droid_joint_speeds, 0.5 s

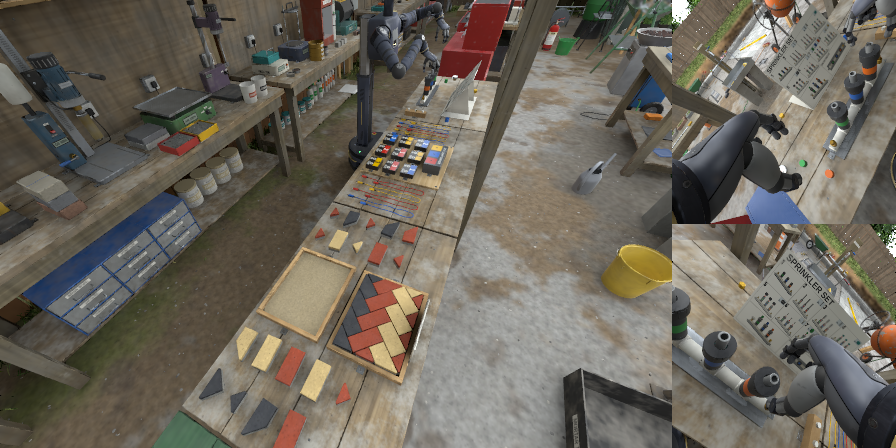R joints 57 40 -58 135 41 -101 65, 439 -113 220, 0 -1 -100, 99 15 0, 64, tips 15 7 124, 23 87 126, 6 86 125, -10 41 64, -22 40 57. L joints 79 83 -59 133 90 -72 22, 410 267 324, -1 0 -100, -87 49 1, 64, tips 15 -7 124, 24 -86 125, 6 -87 125, -10 -40 66, -21 -39 59. Torso joints 732. Base. Camera 864 -2421 959, -34 60 -72, 89 45 -5

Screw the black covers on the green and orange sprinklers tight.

[-0.04, 0.19, 0.16, -0.07, 0.41, 0.48, -0.78, 0.32, 0.000, 0.000, 0.000, 0.000, 0.000, 0.000, 0.000, 0.000, 0.000, 0.000, -0.001, 0.004, 0.001, -0.002, 0.005, -0.12, -0.77, -0.30, 0.13, -0.90, -0.28, 1.05, 0.33, 0.000, 0.000, 0.000, 0.000, 0.000, 0.000, 0.000, 0.000, 0.000, 0.000, 0.000, 0.000, 0.000, 0.000, 0.000, 0.003, 0.000, 0.000, 0.000]
